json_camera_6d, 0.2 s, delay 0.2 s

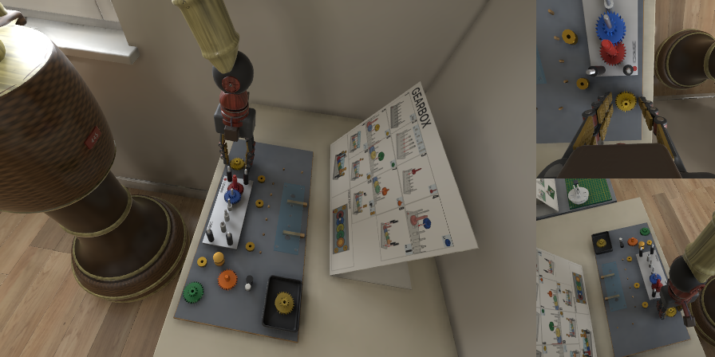R -90 -54 729, -7 57 82, -98 -17 3, 54. Base. Camera 606, 6 -57 -82
{"arm": {"position": [-0.090, -0.054, 0.729], "rotation": [-0.157, 0.805, -0.572, -0.985, -0.170, 0.032], "gripper": 0.054}, "base": [0.000, 0.000, 0.000]}

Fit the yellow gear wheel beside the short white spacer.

{"arm": {"position": [-0.090, -0.054, 0.730], "rotation": [-0.157, 0.804, -0.573, -0.985, -0.170, 0.032], "gripper": 0.036}, "base": [0.000, 0.000, 0.000]}
